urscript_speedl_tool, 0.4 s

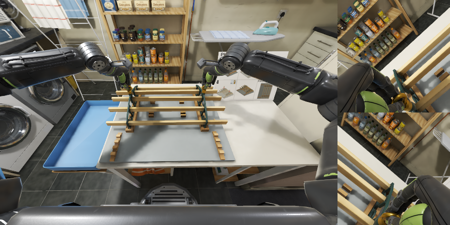R 187 358 476, -1 100 1, -10 -1 99, 0, tips 14 42 123, 20 52 124, 4 58 126, -13 51 121, -28 53 109. L -213 358 468, 1 100 -1, -12 -1 -99, 0, tips 19 -42 123, 21 -54 125, 3 -52 125, -12 -48 122, -28 -50 109. Base. Head 0 50. Camera 546, 0 77 64, 100 0 0

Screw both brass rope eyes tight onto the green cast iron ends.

speedl(in_tool([-0.001, 0.003, 0.000, 0.00, -0.01, 1.31]), a=5) # right
rq_move(255) # right
set_thumb([0.000, 0.000, 0.000]) # right
set_index([0.000, 0.003, 0.001]) # right
set_middle([0.000, -0.003, -0.002]) # right
set_ring([0.000, 0.000, 0.000]) # right
set_little([0.000, 0.000, 0.000]) # right
speedl(in_tool([-0.002, -0.003, 0.001, 0.00, 0.00, 0.98]), a=5) # left
rq_move(255) # left
set_thumb([-0.004, 0.002, 0.002]) # left
set_index([0.000, 0.000, 0.000]) # left
set_middle([0.000, 0.000, 0.000]) # left
set_ring([0.000, 0.000, 0.000]) # left
set_little([0.000, 0.000, 0.000]) # left
set_base([0.000, 0.000, 0.000])
set_head([0.00, 0.00])
